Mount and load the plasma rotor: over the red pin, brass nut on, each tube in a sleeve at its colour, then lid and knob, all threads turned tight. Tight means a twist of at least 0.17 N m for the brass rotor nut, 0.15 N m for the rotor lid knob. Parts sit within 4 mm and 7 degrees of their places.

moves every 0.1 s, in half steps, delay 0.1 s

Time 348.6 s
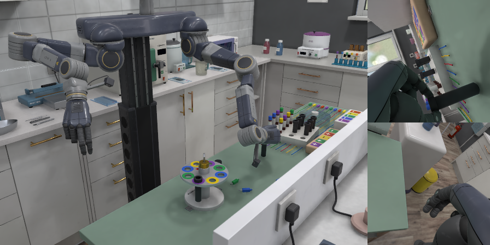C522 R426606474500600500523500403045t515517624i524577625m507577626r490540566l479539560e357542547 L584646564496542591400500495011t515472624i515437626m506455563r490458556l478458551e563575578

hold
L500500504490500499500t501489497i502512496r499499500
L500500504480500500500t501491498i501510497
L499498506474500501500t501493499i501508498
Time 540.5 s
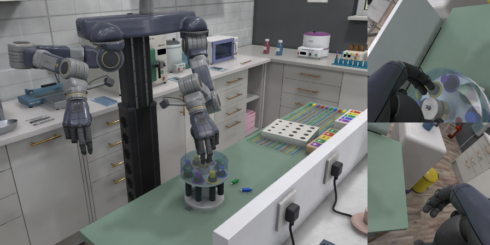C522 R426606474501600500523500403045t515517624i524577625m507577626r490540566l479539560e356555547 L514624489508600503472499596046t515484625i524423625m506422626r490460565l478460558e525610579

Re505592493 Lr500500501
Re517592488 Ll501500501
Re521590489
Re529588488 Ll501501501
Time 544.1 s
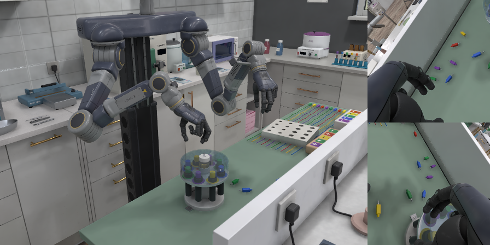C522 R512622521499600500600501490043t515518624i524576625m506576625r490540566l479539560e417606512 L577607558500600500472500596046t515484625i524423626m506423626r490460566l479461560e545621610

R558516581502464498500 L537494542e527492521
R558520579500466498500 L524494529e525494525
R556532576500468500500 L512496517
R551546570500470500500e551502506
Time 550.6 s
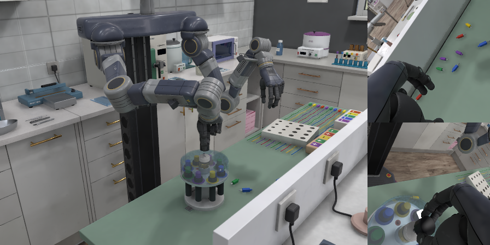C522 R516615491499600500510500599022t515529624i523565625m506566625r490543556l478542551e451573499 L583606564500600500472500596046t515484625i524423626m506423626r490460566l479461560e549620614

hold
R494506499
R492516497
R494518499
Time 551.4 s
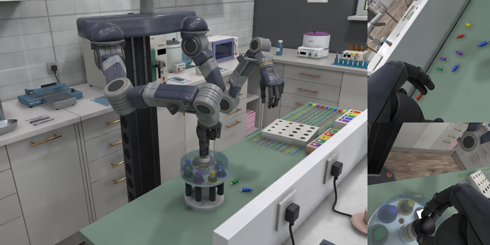C522 R515620490500600500510500599022t515529624i523565625m506566625r490543556l478542551e451576499 L583606565500600500472500596046t515484625i524423626m506423626r490460566l479461560e549620614

hold
R498500500
hold
Re502492498
Re497480494
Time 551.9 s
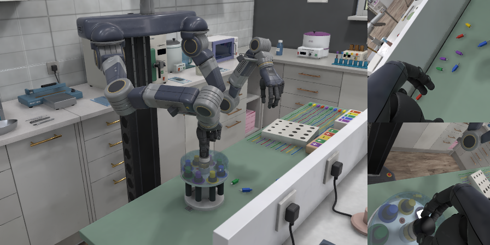C522 R515621490500600500510500600022t515528624i523565625m506565625r490543556l478542551e451575499 L583606565500600500472500596046t515484625i524423626m506423626r490460566l479461560e549620614

Re495472493
Re497468492
Re497468494
R498500500500500498500e501466494
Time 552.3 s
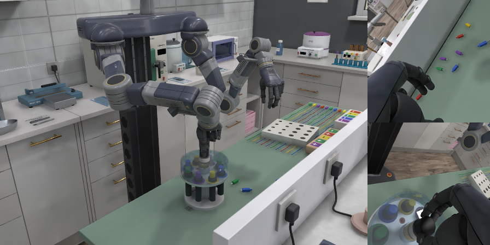C522 R515621490499600500510500600022t515528624i523565625m506566625r490543556l478542551e449568497 L583606565500600500472500596046t515484625i524423626m506423626r490460566l479461560e549620614

Re503470496
hold
hold
R498500500498528500500
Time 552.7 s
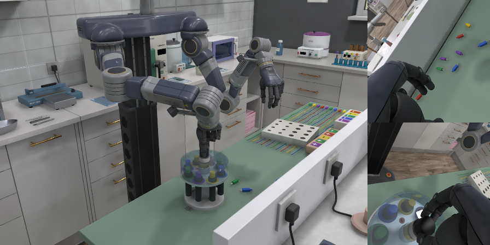C522 R515621490500600501510499600022t515528624i523565625m506566625r490543556l478542551e449565497 L583606565500600500472500596046t515484625i524423626m506423626r490460566l479461560e549620614

R498500500498558500500t503535485i497481493m500481492e434508486
R496500500498582500500t503537483i497480492m500480491e406506485
R496500500498600500500t503538483i497479492
R498500498500608500500t503538482e393498497
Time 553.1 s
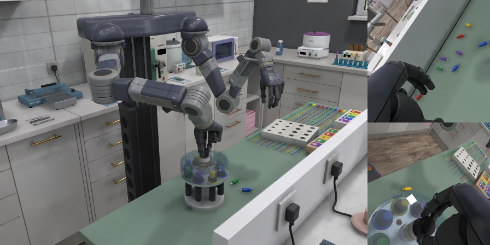C522 R515621490499600500555501584021t515528624i523564625m507565625r490543556l478542551e430566494 L583606565500600500472500596046t515484625i524423626m506423626r490460566l479461560e549620614

R498500498500606498500
R498500498498594498500e430458505
R498500498498582500500e460432503 Le500498500
R498502498498574500500
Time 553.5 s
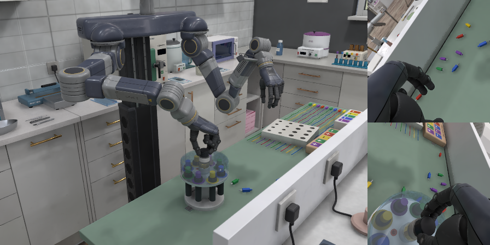C522 R515621490500600500597500524021t514528624i523564625m507565625r490543556l478542551e414557494 L583605565500600500472500596046t515484625i524423626m506423626r490460566l479461560e549620614

R498500498498566500500e500422504
R498500498500560500500
R496502499500558500500
R496502499500560502500t505538482i497480492e527472503
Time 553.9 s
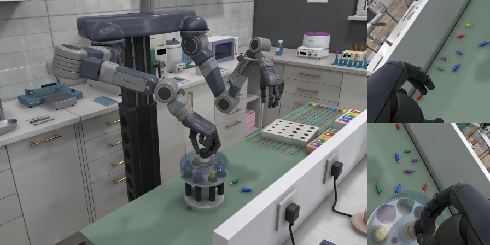C522 R515621490500600500597500475021t514528624i523564625m507565625r490543556l478542551e416541496 L583606565500600500472500596046t515484625i524423626m506423626r490460566l479461560e549620614

R496502499500564502500
R496500499498566502500
R496500499498572500500
R496500499500588500500e570512495
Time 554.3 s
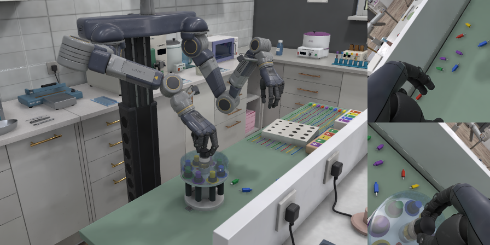C522 R515621490500600500574500433021t515528624i523564625m507565625r490543556l478542551e423541495 L583606565500600500472500596046t515484625i524423626m506423626r490460566l479461560e549620614

R498500498500602502500
R498500498498606502500e603518505
R498500498500606500500
R496500499500608500500e595526519
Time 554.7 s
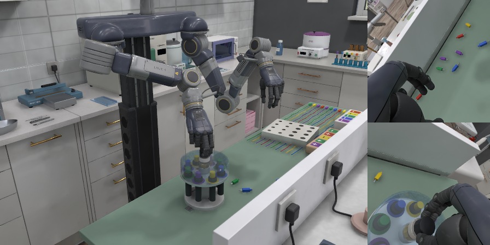C522 R515621490500600500507500400021t516528624i523564625m507564624r490543556l478542551e444545496 L583606565500600500472500596046t515484625i524423626m506423626r490460566l479461560e549620614

R496500500500602502500t502529489i499486495m498487494
R496500500500580502500t500509498i500496499m499496499
R496500500500554500500t500499500i500501500m500501500
R496500500500526500500t500498500i499503500m501502500
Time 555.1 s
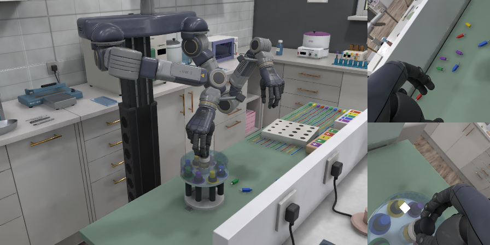C522 R515621490500600499443499418023t515526624i524564625m506565625r490543556l478542551e457551499 L584606565500600500472500596046t515484625i524423626m506423626r490460566l479461560e549620614

Rt501498500i499504500m501503500
Rt501497500i499505500m501505500
Rt500493500i500509501m500507501r500500503l500498504
Rt500494500i501506501r500498506l500499503
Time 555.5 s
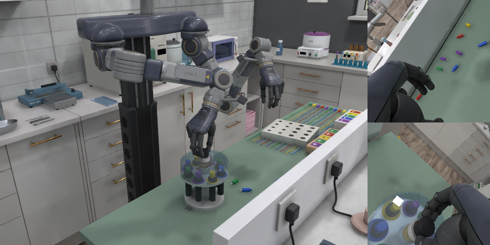C522 R515621490499600500437499422031t516523624i523569625m507569625r490543556l478542551e458551500 L583606565500600500472500596046t515484625i524423626m506423626r490460566l479461560e549620614

Rt499497500r500499504l501497504
Rt500501500r500498505l501499504e496530497
Rm499501500r500499504l501499504e491556495 Le500500498
Rt500501500r500498503e496562499
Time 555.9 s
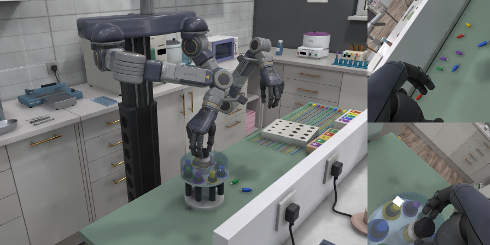C522 R515621490500600500437500422040t515519624i524574626m507573626r490541562l479539557e457558499 L583606565500600500472500596046t515484625i524423626m506423626r490460566l479461560e549620614

R498500500r500500502l500500502e492558501
Rr500500502e497554504
hold
hold
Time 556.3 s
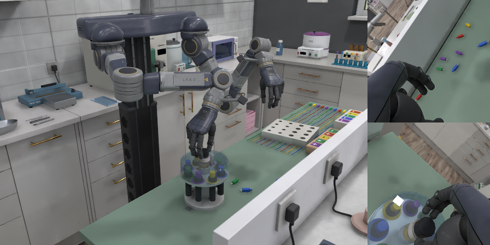C522 R515621490500600500437500422040t515519624i524574626m506574626r490540566l479539559e456568499 L583606564500600500472500596046t515484625i524423626m506423626r490460566l479461560e549620614

R498498502500496498500
R498498502500474498500e485470490
R498498500500448500500e472442483
R496498500500424500500e445448479
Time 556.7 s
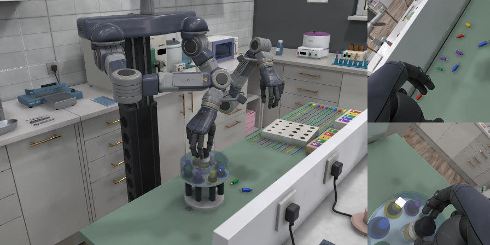C522 R515621490500600500449500414040t515519624i524574626m506574626r490540566l479539560e452561497 L583606565500600500472500596046t515484625i524423626m506423626r490460566l479461560e549620614

R496498502502406500500
R496498502502398500500
R498498500500398500500
R498498500500398500500e399492494
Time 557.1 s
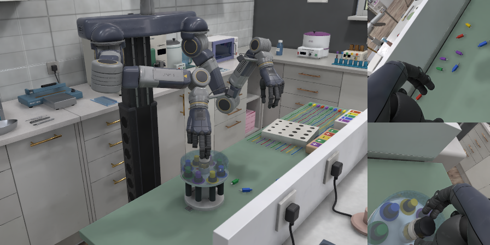C522 R515621490500600500519501402040t515519624i524574626m506574626r490540566l479539560e433557493 L583606565500600500472500596046t515484625i524423626m506423626r490460566l479461560e549620614

R498498502500400498500
R498498502500410498500e422492506 Le500500498
R500498502502418500500
R500498500502424500500
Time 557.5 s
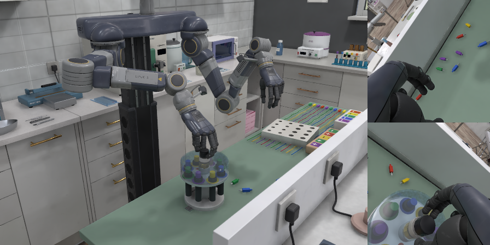C522 R515621491499600500580501439040t515519624i524574626m506574626r490540566l479539560e416555494 L583606564500600500472500596046t515484625i524423626m506423626r490460566l479461560e549620614

R500498498502430498500
R500496498500434498500
R500496500500434498500e498532500
R498498502500430500500e512534499 Le504498501
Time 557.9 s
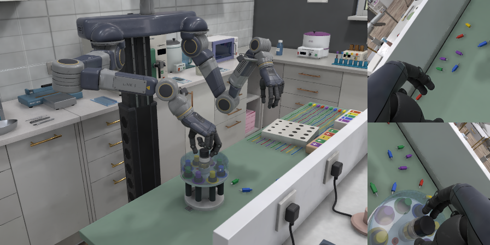C522 R515621490499600500599501488040t515519624i524574626m506574626r490540566l479539560e412559495 L583606564500600500472500596046t515484625i524423626m506423626r490460566l479461560e550621613

R500498504500426500500
R500500504500420500500e544538497
R499502504500408500500
R500498502500400498500e588518497
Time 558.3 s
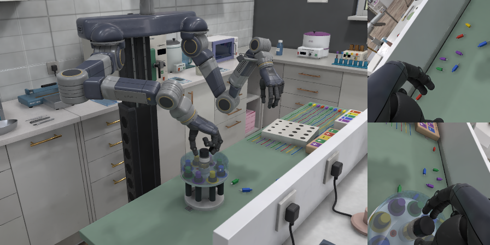C522 R515621490499600500589501546040t515519624i524574626m506574626r490540566l479539560e421567494 L583606564500600500472500596046t515484625i524423626m506423626r490460566l479461560e549620614

R500498504500396500500
R500498504498396500500e618488508
R498498502500396500500
R498496502500408500500t500505500i500494500m500495500
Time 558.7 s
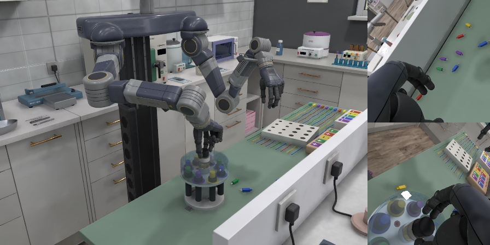C522 R515621490500600500530500595040t515519624i524574626m506574626r490540566l479539560e445566496 L583606564500600500472500596046t515484625i524423626m506423626r490460566l479461560e549620614

R499496504498430500500e588480523
R496496502498456500500i500494500m500495500
R496496500498482500500t500504500i500493500m500494500
Rt500499500i500494500m500495500
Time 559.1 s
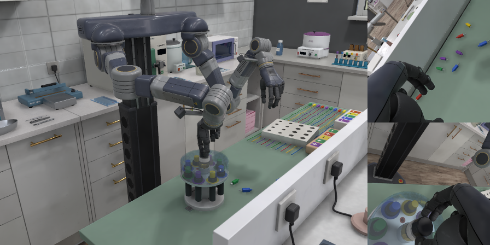C522 R516620491501600501485499599030t516523624i524567626m506569626r490540566l479539560e457563499 L583606565500600500472500596046t515484625i524423626m506423626r490460566l479461560e550620614

R496500500m500494500
Ri500499499m500494500
R498500500498512500500t500506499i499494498m500497499
R498500498500536500500t501523494i498486496m500490495r500500498l500501498
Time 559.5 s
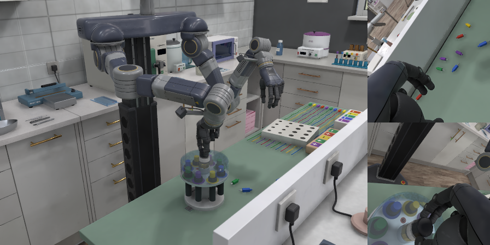C522 R515620491500600500486500599027t515522624i524565626m506563626r490540566l479539560e456564499 L583606565500600500472500596046t515484625i524423626m506423626r490460566l479461560e550620614

R496500499500564500500t503537486i497479493m499484491r500500497l501500497
R496500499500586500500t505542481i496476490m499481489l501501497e403514478
R496500499500600500500i496476490m499481490r500500497l501501497
R496498500498604500500r500500497e386512490
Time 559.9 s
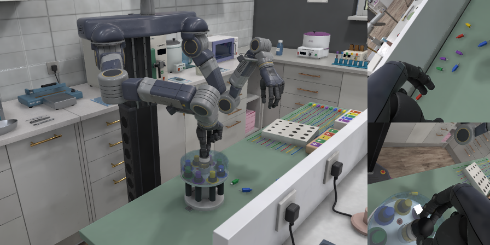C522 R516620490500600500537500593021t514526624i524563626m505562624r490540563l479540557e437567494 L583606564500600500472500596046t515484625i524423626m506423626r490460566l479461560e549620614

R496498500498604500500l500500498e393502497
R496498502500602498500t509540482m500481491r500500497l500500498e405484502
R496496502500596498500t512540482l500500498e426464503
R496496502500584498500e454444502
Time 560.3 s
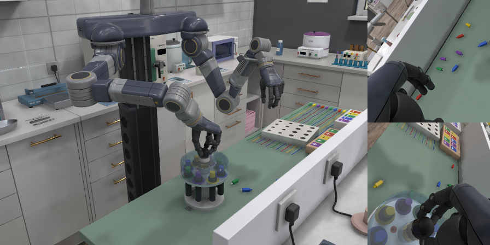C522 R515621490500600500592500540017t509527623i530559625m503561624r490540560l479540554e416564494 L583606564500600500472500596046t515484625i524423626m506423626r490460566l479461560e549620614

R496496502500574500500t514540481i490479491r500501498l500501498 Le502498498
R496496502500568500500
R497498504498564500500i492477490r500501498
R497498504498562500500i497473488m503486492l500501499e527428505
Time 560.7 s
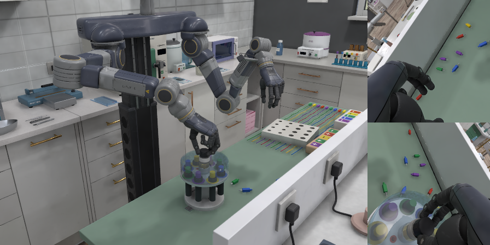C522 R515620490500600500599500486019t518527624i521565626m502558624r490541558l478541552e414547495 L583606564500600500472500596046t515484625i524423626m506423626r490460566l479461560e549620614

R499498506500560500500t503539481r499501499
R499498508500564500500
R501498508500570500500e548490498
R501498508500574500500e558496497
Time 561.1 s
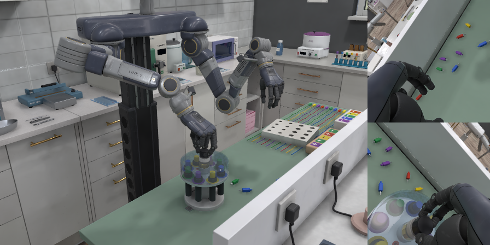C522 R515621490500600500581500441018t516527624i527563626m503559624r490542556l478542551e421540495 L583606564500600500472500596046t515484625i524423626m506423626r490460566l479461560e549620614

R501498508500586502500e576504497
R503498506500598502500i492473488m502484492r500501499e595512500
R503498506500602500500
R503496506500604500500e600520514
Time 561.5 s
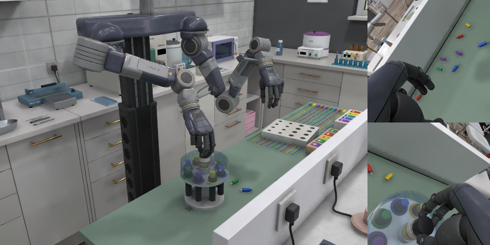C522 R515621490500600500526500403019t514527624i527562626m504559624r490542556l478542551e439543495 L583606564500600500472500596046t515484625i524423626m506423626r490460566l479461560e549620614

R505498505500604502500
R504498503500600502500t506531489i494479491m501488494e585530522
R504498503502580500500t503511497i497493498m500496498
R504498503502554498500t501499500i500501500m500501500
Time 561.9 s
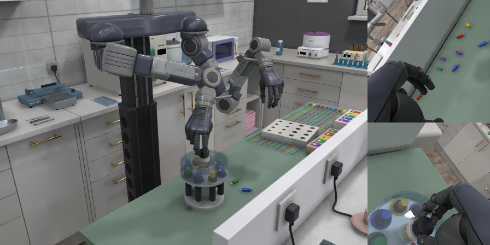C522 R514621490499600499452499412019t513527624i528562626m505560625r490543556l478542551e456548499 L583606565500600500472500596046t515484625i524423626m506423626r490460566l479461560e549620614

R502498504502528498500t502498500i500503500m499501500
Rt502497500i500503500m500502500
Rt502496500i500504500m500503500
Rt501492500i499512499m501511499r500498504l500498504
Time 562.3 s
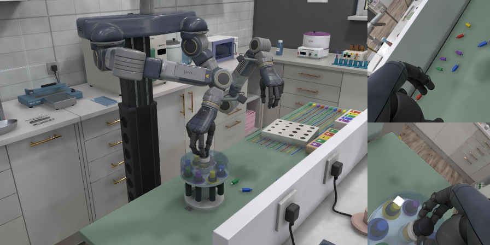C522 R515621490500600500437500422026t514524624i527566626m504564625r490543556l478542551e458550500 L583606564500600500472500596046t515484625i524423626m506423626r490460566l479461560e549620614

R500498502t501495500i497511499m501513499r500499504l500499503
Rt501498501i497506500m502511500r500498507l501498506
Ri498500500m502503500l500500503e498532496
Rm501498500r500499505l500500503e495556493
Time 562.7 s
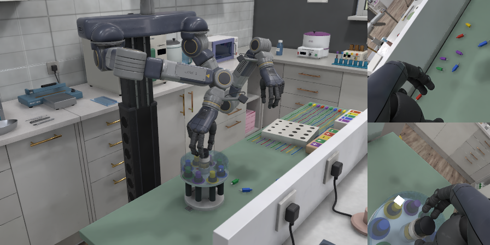C522 R516620490500600500437500422043t515518624i525576625m505577625r490541562l478540556e458553500 L583606565500600500472500596046t515484625i524423626m506423626r490460566l479461560e549620614

Rt500501500m500497500r500500502l500500502e494564497
Rr500500502e496560500
Re499556504
Ri499499500r500500501l501500501
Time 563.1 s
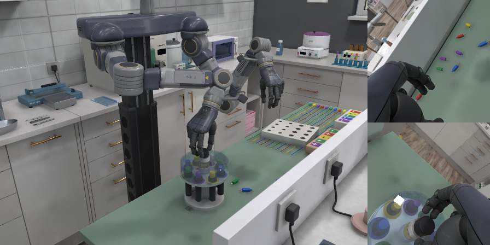C522 R515620490500600500437500422040t515519624i524575625m506574625r490540565l478540558e456566499 L583606564500600500472500596046t515484625i524423626m506423626r490460566l479461560e549620614

hold
Rl501499501
hold
hold
R498498500500474500500e487474492
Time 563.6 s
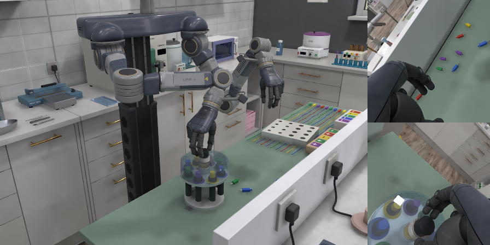C522 R515620490500600500437500422039t515520624i523574625m506574625r490540566l479539559e456566499 L583606565500600500472500596046t515484625i524423626m506423626r490460566l479461560e549620614

R498498500500446500500e466444482
R496500500500422500500e447444478
R496500502500406500500
R496498500500400500500
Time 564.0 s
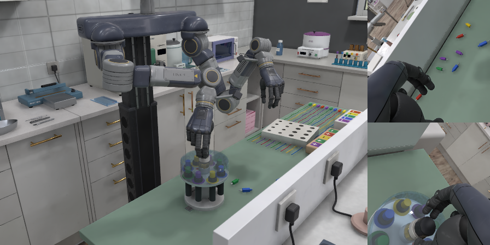C522 R515621491500600500489500401039t515520624i523574625m506574625r490540566l479539559e445556495 L583606565500600500472500596046t515484625i524423626m506423626r490460566l479461560e549620614

R496498500500398500500
R498500500502398500500e396496493
R498498500502400498500e401490500
R498498500500408498500
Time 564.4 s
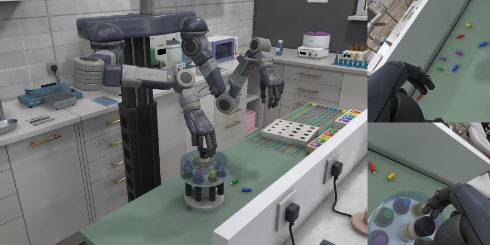C522 R515621491499600500562501422039t515520624i523574625m506574625r490540566l479539559e423554493 L583606564500600500472500596046t515484625i524423626m506423626r490460566l479461560e549620614

R498498502500418498500
R500500500502426500500
R502498498502430500500
R500498500500434498500
